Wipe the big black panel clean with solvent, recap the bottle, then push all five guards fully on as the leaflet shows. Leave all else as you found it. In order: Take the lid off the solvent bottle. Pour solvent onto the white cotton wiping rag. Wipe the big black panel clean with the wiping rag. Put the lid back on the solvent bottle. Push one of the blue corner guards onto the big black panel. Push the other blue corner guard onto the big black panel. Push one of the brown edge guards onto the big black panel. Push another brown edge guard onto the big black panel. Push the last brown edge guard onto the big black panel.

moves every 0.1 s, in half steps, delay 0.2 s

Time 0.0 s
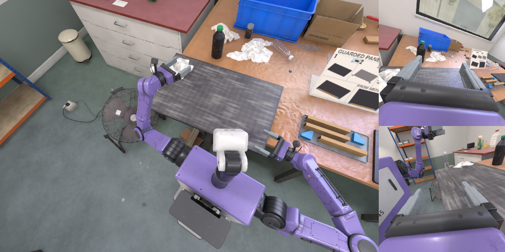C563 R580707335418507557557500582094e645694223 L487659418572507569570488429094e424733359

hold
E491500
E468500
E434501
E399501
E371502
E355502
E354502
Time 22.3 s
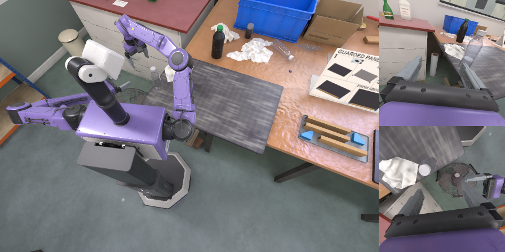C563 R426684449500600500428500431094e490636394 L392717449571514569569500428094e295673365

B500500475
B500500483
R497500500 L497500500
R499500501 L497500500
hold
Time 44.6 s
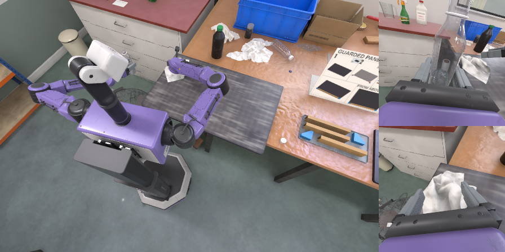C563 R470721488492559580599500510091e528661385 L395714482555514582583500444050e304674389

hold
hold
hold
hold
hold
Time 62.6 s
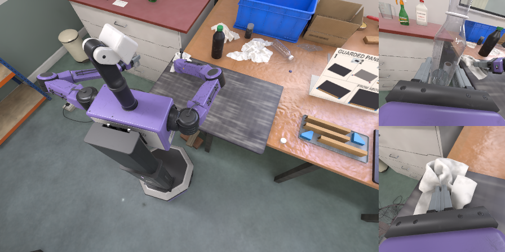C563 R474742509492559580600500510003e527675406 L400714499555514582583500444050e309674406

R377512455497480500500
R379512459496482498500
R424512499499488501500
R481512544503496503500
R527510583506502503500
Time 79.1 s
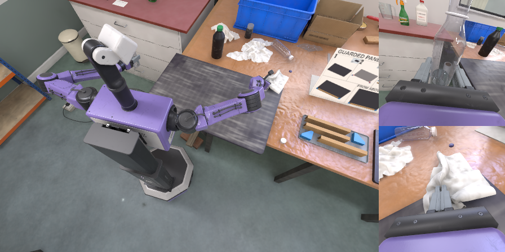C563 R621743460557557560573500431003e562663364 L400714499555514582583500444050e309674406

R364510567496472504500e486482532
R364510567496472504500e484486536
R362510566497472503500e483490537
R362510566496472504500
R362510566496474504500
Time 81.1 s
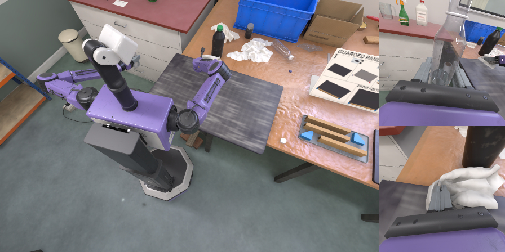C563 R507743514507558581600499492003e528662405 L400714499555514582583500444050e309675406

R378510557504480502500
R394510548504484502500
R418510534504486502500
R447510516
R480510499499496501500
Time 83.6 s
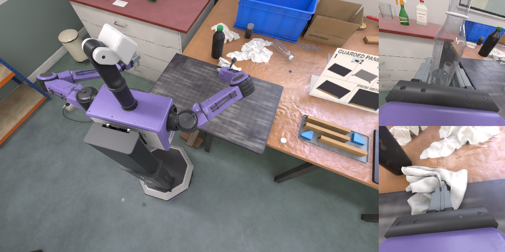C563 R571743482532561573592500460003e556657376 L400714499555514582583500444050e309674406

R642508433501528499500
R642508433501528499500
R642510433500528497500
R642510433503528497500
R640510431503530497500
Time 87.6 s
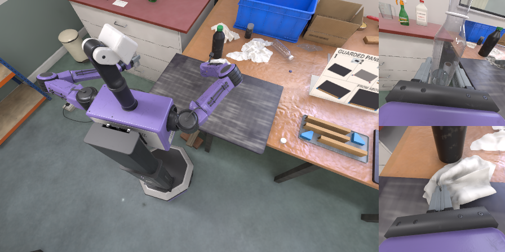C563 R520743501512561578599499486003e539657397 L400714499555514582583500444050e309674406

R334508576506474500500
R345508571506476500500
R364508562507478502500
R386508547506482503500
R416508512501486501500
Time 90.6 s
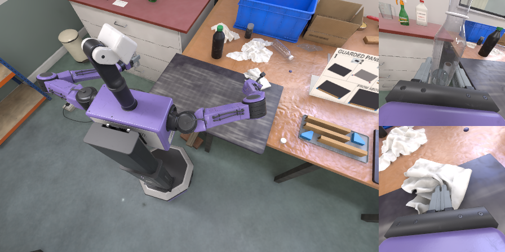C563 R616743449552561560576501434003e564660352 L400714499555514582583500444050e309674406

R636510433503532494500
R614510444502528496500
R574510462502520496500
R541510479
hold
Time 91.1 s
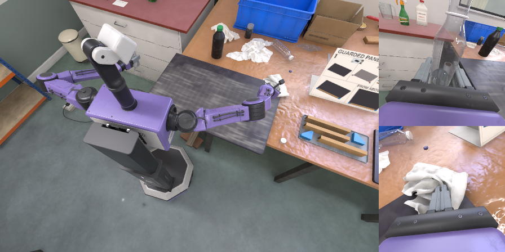C563 R640743437565557551561501421003e565664352 L400714499555514582583500444050e309674406

hold
hold
hold
R497510476497500503500
R485510462496496504500e503490456
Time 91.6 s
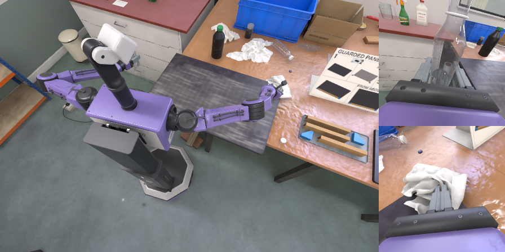C563 R643743435567556549559500419003e565665353 L400714499555514582583500444050e309674406

R459510473495490507500
R430510504494484508500
R398510539494476508500
R374510561493470507500
R352510573491466508500
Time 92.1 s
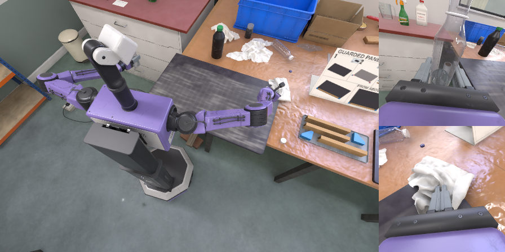C563 R633743433561559553565500424003e565663345 L400714499555514582583500444050e309674406

R341510578491464508500
R334510579494464508500
R331508581495464507500
R329508583496464504500e489474556
R329508583496464504500
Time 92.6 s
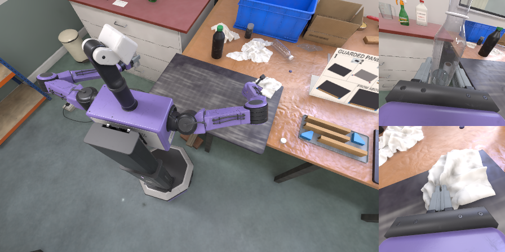C563 R600743449545563563582499442003e565659348 L400714499555514582583500444050e309674406

R329508583496464504500
R328508581496464504500
R328508581496466504500
R328508581497468503500
R328508581499470501500
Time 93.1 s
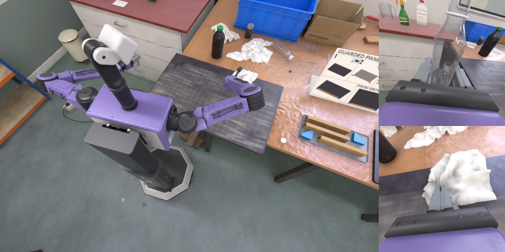C563 R565743467528565571593499464003e560654363 L400714499555514582583500444050e309674406

R328508581501472501500e447498602
R328508581501474501500
R328508581500476503500
R328508581499476501500
R326508580500474500500
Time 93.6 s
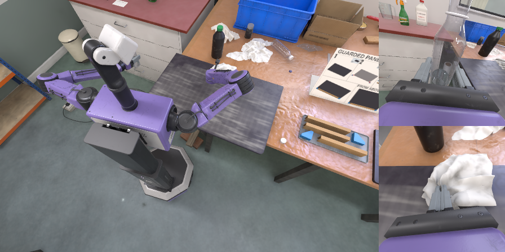C563 R529743483514564575598500482003e549653384 L400714499555514582583500444050e309675406

R326506580503474500500
R328506578506474500500
R335506577507476502500e403528572
R345508571507476502500
R364508562506478503500
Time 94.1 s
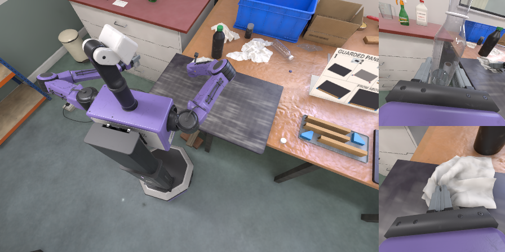C563 R494743500501562578600499499003e531657403 L400714499555514582583500444050e309674406

R387508546504482502500
R417508510501486501500
R452508477497492500500
R501508456493498501500
R549508450492506500500
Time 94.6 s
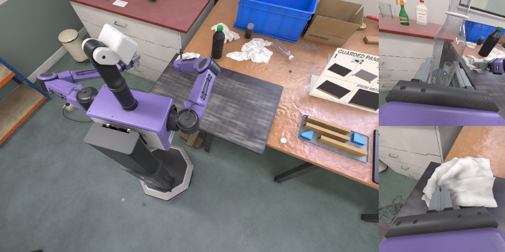C563 R472743507492560580599499510003e518660409 L400714499555514582583500444050e309674406

R597508446490514501500
R629508439490518501500
R652508432492522500500e586470440
R665508426493522498500e590474429
R669508422494522500500e592476416
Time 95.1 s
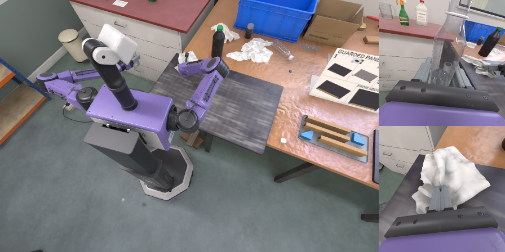C563 R490743495498563577600500502003e532655401 L400714499555514582583500444050e309674406

R674508420494520500500
R674508420493518501500
R674508420494518500500
R672508419496520501500
R672508419497524500500
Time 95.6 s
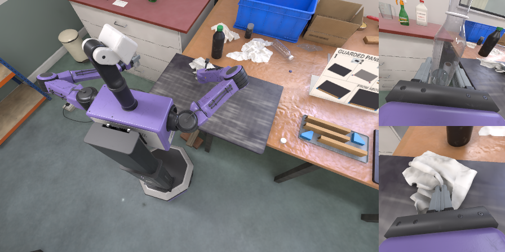C563 R525743479509565575599500488003e551652381 L400714499555514582583500444050e309674406

R672508419497526500500
R675508419497528500500e537508401
R674508417497530500500
R675508419500534500500
R674508417500538500500
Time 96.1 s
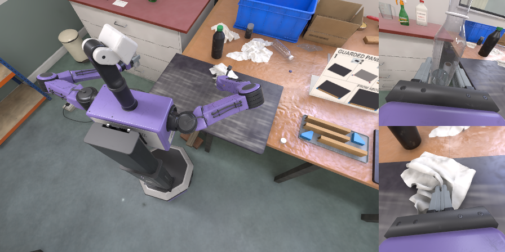C563 R561743462521566572596500471003e562654358 L400714499555514582583500444050e309674406

R677508418499540499500
R677508415499542499500e507516442
R677508415500542497500e505520452
R675508416503542497500e503520462
R675508416503542494500e503522473
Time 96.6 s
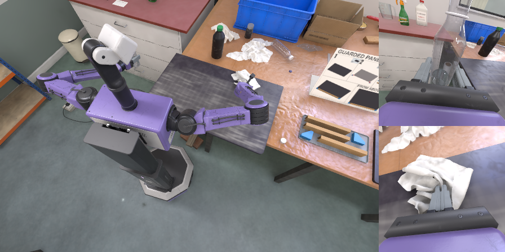C563 R593743447538565566586500449003e564657345 L400714499555514582583500444050e309674406

R668508417503540494500e502520485
R656508422503538494500
R636508433503534494500
R613508443503528494500
R573508461502520496500
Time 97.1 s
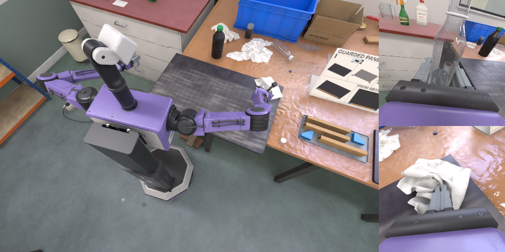C563 R627743431557561555569500428003e565661339 L400714499555514582583500444050e309674406

R541508476 L503500500
hold
hold
hold
hold
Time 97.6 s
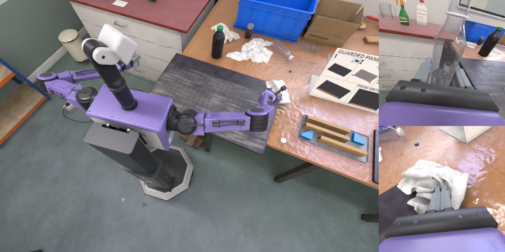C563 R638743425564559549561500421003e565664339 L400714499555514582583500444050e309674406

R498508477497500503500
R486510461497498506500e497494464
R462510470497492506500e496478469
R436510498495486507500e495460494
R405510532493478507500e494454511
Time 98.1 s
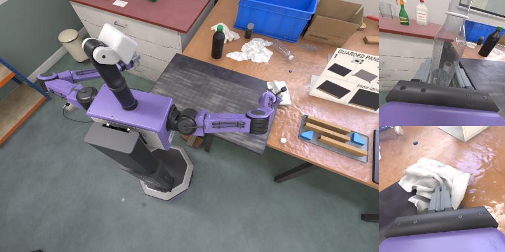C563 R636743421562560550563500422003e565663334 L400714499555514582583500444050e309674406

R380510555491472508500e495460518
R357510569493466507500e495468518
R342510574494460508500
R334508579495456507500
R329508580495454507500
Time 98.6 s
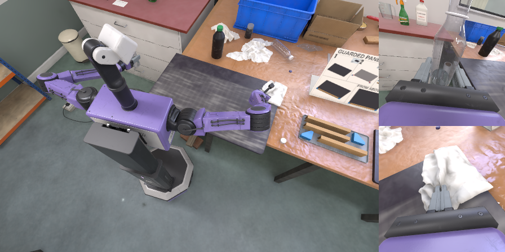C563 R611743432550564559577499436003e564655337 L400714499555514582583500444050e309675406

R331508581496456504500
R331508581497460503500
R331508581497462503500e497496568
R328508581497464503500e490486585
R328508581497464503500e483482600
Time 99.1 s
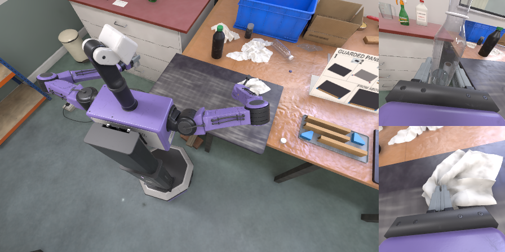C563 R576743449530566569592499461003e564654345 L400714499555514582583500444050e309674406

R328508581498466504500e474484608
R328508581498468504500
R329508580498472504500
R329506580499474501500
R329506580500476500500
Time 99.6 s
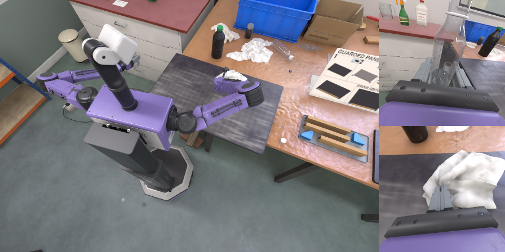C563 R540743465513566574599499483003e558650367 L400714499555514582583500444050e309674406

R328506581501478501500
R326506580501480501500e414506614
R328506578501482501500e404510609
R328506578501484501500e393514603
R329506580504482502500e391522591
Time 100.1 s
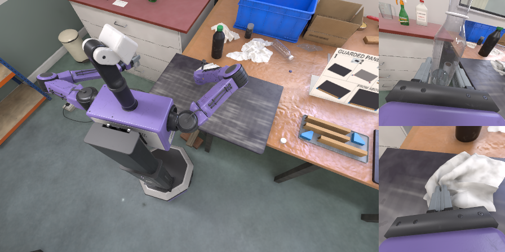C563 R505743482502566575600499498003e542651391 L400714499555514582583500444050e309674406

R329506580504478502500
R334506576507476502500
R342506571507476502500
R361506562508478503500
R383506550507482502500
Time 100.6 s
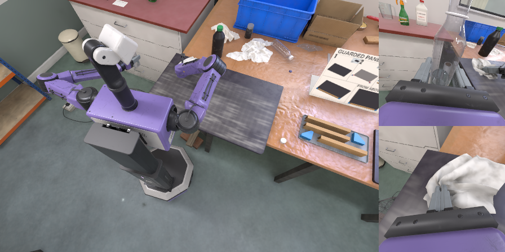C563 R473743497492563577599500510003e524654406 L400714499555514582583500444050e309674406

R414506519504486502500
R441508483499490501500
R489508458496498501500
R538508449493504501500e533474486
R587508447492512500500e558466474
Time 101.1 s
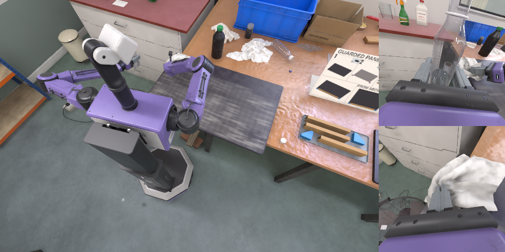C563 R453743501484560578598500520003e511660411 L400714499555514582583500444050e309674406

R624508443490518498500
R647508436490520498500
R661508427490518498500
R668508423490514498500
R671508420493512498500
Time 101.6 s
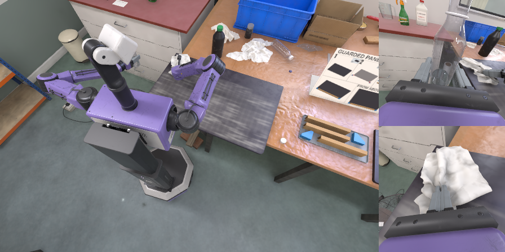C563 R477743488492564577600500510003e528653403 L400714499555514582583500444050e309674406

R671508420494514500500e604484400
R671508420494516500500
R671508420494518500500
R671508420494520500500
R672508419494522500500
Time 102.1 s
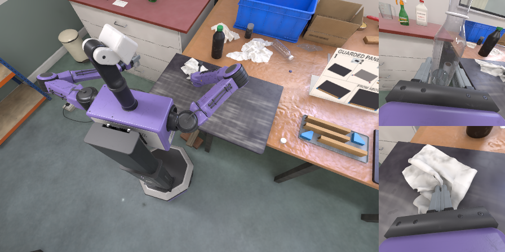C563 R512743472500566575600500500003e550650382 L400714499555514582583500444050e309674406

R674508420496526501500
R674508420497528500500e541508382
R674506420497532500500
R672506419499534499500
R672508419499536499500
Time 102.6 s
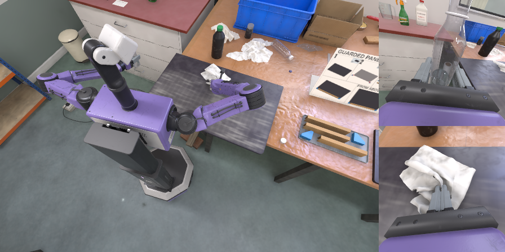C563 R548743455513567573598501483003e562651355 L400714499555514582583500444050e309674406

R672508419500536500500e505508417
R674508417499538499500e499496439
R675508416499538499500e493480466
R675508416499540499500e491472487
R677508415500544497500e491470505
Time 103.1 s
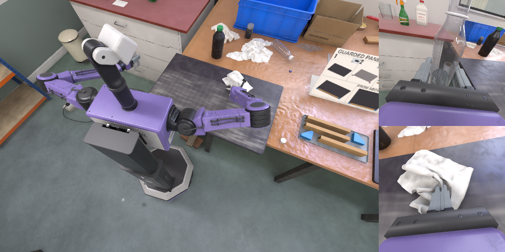C563 R583743439530566568591501459003e563652337 L400714499555514582583500444050e309674406

R677508415500550497500e495480513
R671508417502550496500e501498513
R661508421503546497500e504512504
R640508431503538494500e506520503
R619508440503532494500
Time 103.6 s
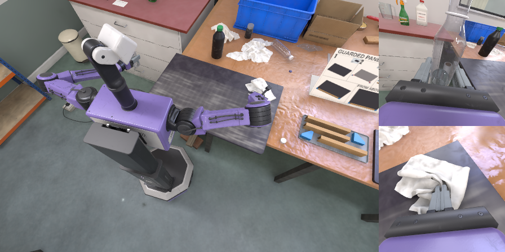C563 R618743422552564557574500432003e562649337 L400714499555514582583500444050e309674406

R581508458502522496500
R545508475
hold
hold
hold
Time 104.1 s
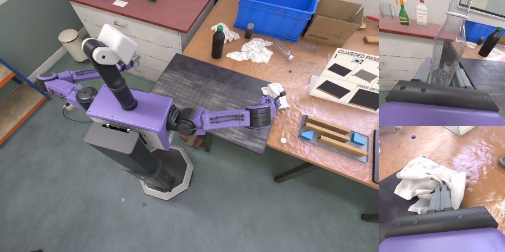C563 R633743414561562550563500423003e563652337 L400714499555514582583500444050e309674406

hold
R495510477497500503500
R482510462496498504500e492478483
R456510472494490505500e490468492
R429510502495482507500e488462508
